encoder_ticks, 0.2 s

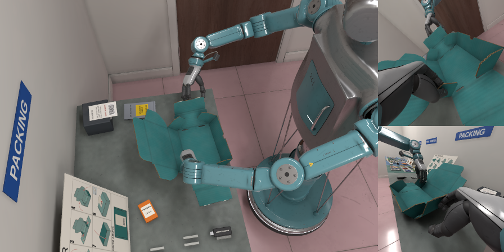R joints 33 41 -31 75 100 -58 -30, 497 -219 82, -19 54 -82, 82 54 16, 53, tips 15 13 125, 21 80 126, 4 81 125. L joints 67 12 -65 37 96 -64 -69, 575 88 59, -4 -2 -100, -17 99 -1, 0, tips 15 -41 123, 18 -52 125, 5 -54 124. Torso joints 369. Base. Camera 647 649 1211, -7 -55 -84, -99 16 -2
2423,2516,1695,2905,3188,1385,1711,53,15,13,125,21,80,126,4,81,125,2809,2184,1304,2475,3137,1325,1264,0,15,-41,123,18,-52,125,5,-54,124,369,0,0,2048

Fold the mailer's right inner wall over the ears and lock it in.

2379,2545,1684,3039,3106,1489,1839,58,15,10,125,21,84,125,4,83,125,2801,2187,1300,2480,3129,1338,1269,1,21,-62,113,19,-38,118,5,-47,121,369,0,0,2048
